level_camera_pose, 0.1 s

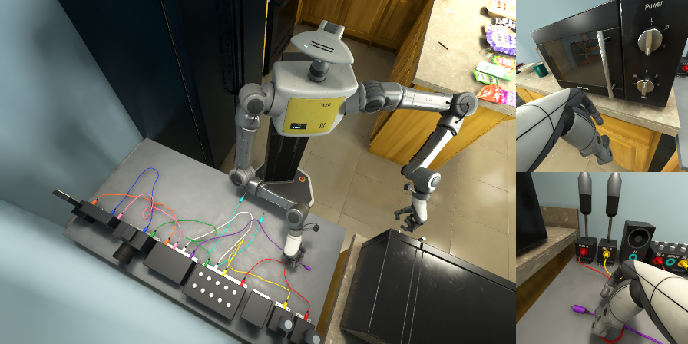R 238 1171 182, 41 86 -29, -56 -1 -83, 10, tips 17 32 122, 18 69 124, 7 47 80, -11 43 71. L 677 1067 327, -36 93 -12, -32 0 95, 10, tips 17 -32 123, 18 -70 124, 7 -47 81, -11 -43 71. Base. Camera 1229, 3 88 47, 100 -4 0
R559793296541586471444499417010t500500500i500500500m500500500r500500500 L669767332464593488468500595010t500500500i500500500m500500500r500500500 B500500500

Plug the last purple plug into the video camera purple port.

R562795294541586471444499417010m500500501 L669767332465593488468500595011
